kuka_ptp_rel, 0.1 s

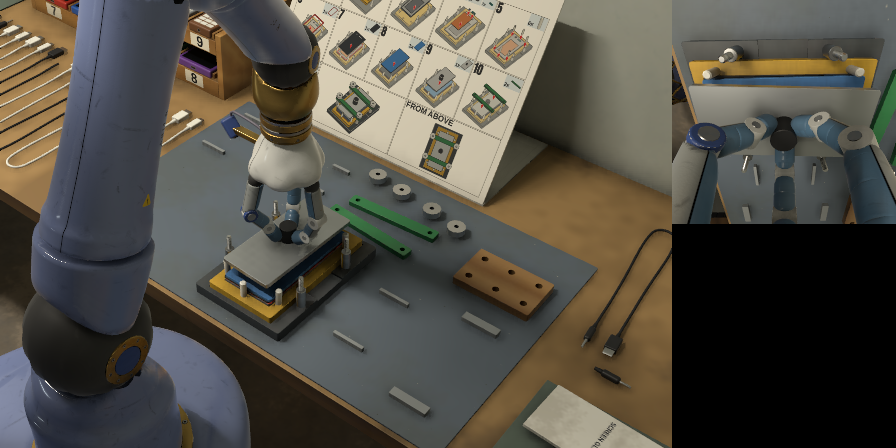R joints 1 15 14 124 -5 41 47, 413 75 77, 0 0 -100, 87 -50 0, 15, tips 0 -15 146, 12 8 146, -13 9 146. Torso joints 474. Base. Camera -268 -530 865, 60 47 -65, 63 -78 2

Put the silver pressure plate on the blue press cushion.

PTP_REL {A1 -0.16, A2 0.43, A3 0.03, A4 0.10, A5 -0.23, A6 -0.50, A7 -0.13}
GRIP(31.1)
